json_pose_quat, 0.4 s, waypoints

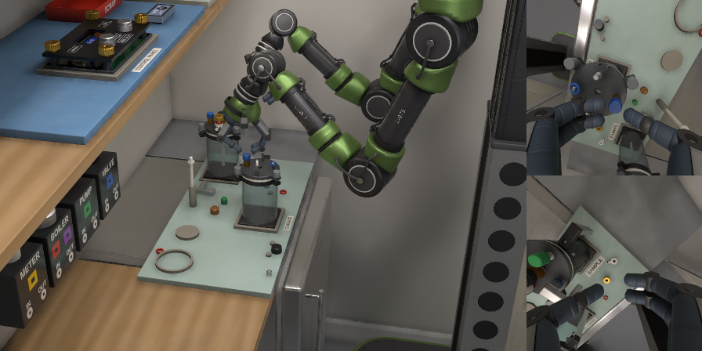R 546 -201 206, 0 0 -100, -67 -74 0, 24, tips 0 -21 129, 12 20 130, -12 20 131. L 520 99 210, -9 -1 -100, 97 20 -9, 21, tips 0 20 130, 12 -18 131, -12 -19 131. Base. Camera 124 1795 1117, 18 -85 -49, -98 -21 0
{"right": {"position": [0.546, -0.201, 0.206], "rotation": [0.000, 0.933, -0.359, 0.000], "gripper": 0.024, "thumb": [0.000, -0.021, 0.129], "index": [0.012, 0.020, 0.130], "middle": [-0.012, 0.020, 0.131]}, "left": {"position": [0.520, 0.099, 0.210], "rotation": [0.031, -0.630, -0.775, 0.034], "gripper": 0.021, "thumb": [0.000, 0.020, 0.130], "index": [0.012, -0.018, 0.131], "middle": [-0.012, -0.019, 0.131]}, "base": [0.000, 0.000, 0.000]}

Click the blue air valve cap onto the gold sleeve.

{"right": {"position": [0.546, -0.201, 0.207]}, "left": {"position": [0.504, 0.096, 0.209], "rotation": [0.025, -0.630, -0.776, 0.034]}}
